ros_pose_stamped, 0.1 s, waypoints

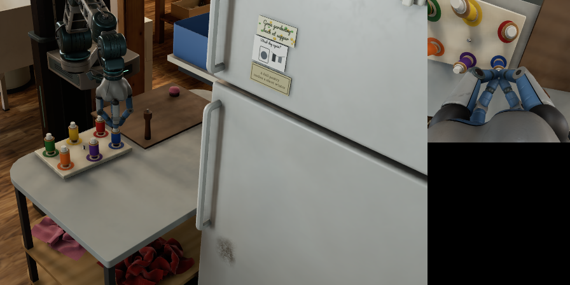R 582 -250 108, 0 0 -100, 51 86 0, 5, tips 0 -11 158, 12 0 158, 0 13 158, -12 0 158. Camera 1808 -1103 988, -57 62 -54, 70 71 7
pose: {position: {x: 0.5818, y: -0.2499, z: 0.1082}, orientation: {x: 0.266, y: 0.964, z: 0.001, w: 0.001}}
gripper: {position: 0.0050}
thumb: {thumb_x: 0.0000, thumb_y: -0.0112, thumb_z: 0.1582}
index: {index_x: 0.0117, index_y: 0.0000, index_z: 0.1584}
middle: {middle_x: 0.0000, middle_y: 0.0128, middle_z: 0.1576}
ring: {ring_x: -0.0122, ring_y: 0.0000, ring_z: 0.1581}

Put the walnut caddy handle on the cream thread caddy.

pose: {position: {x: 0.5819, y: -0.2496, z: 0.1079}, orientation: {x: 0.265, y: 0.964, z: 0.001, w: 0.001}}
gripper: {position: 0.0000}
thumb: {thumb_x: 0.0000, thumb_y: -0.0052, thumb_z: 0.1571}
index: {index_x: 0.0057, index_y: 0.0000, index_z: 0.1574}
middle: {middle_x: 0.0000, middle_y: 0.0074, middle_z: 0.1577}
ring: {ring_x: -0.0057, ring_y: 0.0000, ring_z: 0.1571}
